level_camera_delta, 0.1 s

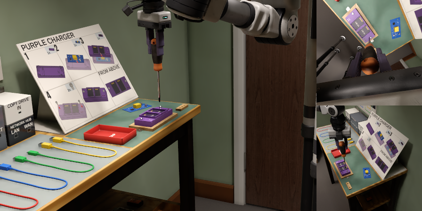R -22 303 1599, 1 100 2, -60 -1 80, 33. Camera 518, -1 29 96, 100 5 0

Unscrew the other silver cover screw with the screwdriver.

R494499489500558501490
